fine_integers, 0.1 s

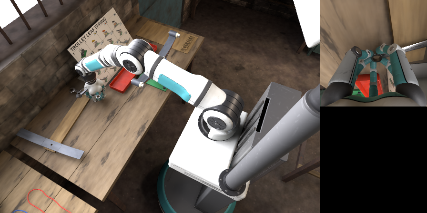R 727 -27 879, -5 0 -100, 41 -91 -2, 20, tips 0 -15 145, 23 -8 146, 14 21 146, -9 11 145, -11 -4 145. Base. Camera 75 448 1923, 25 -47 -85, -89 -46 0
72680,-2674,87926,-30619,-6645,853,2019,0,-1489,14498,2263,-847,14561,1400,2077,14629,-912,1107,14488,-1098,-415,14454,0,0,0

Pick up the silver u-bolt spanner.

72696,-2621,89813,-30620,-6641,863,481,0,-634,14041,552,45,13556,392,169,13520,77,318,13801,63,55,13722,-10,-1,0
